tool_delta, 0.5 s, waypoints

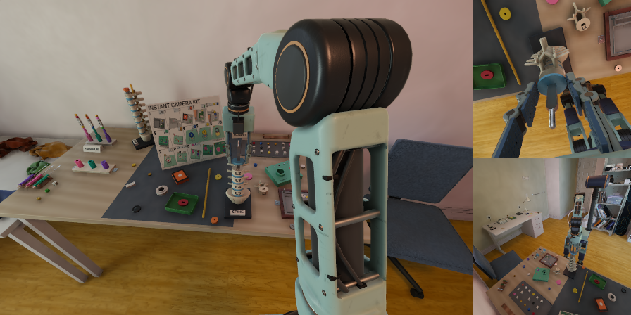R 6 421 519, 0 100 -1, 100 0 -2, 47. Base. Camera 702, 0 63 77, 100 0 0

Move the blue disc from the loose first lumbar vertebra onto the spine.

R500500528500500500493 B500500500
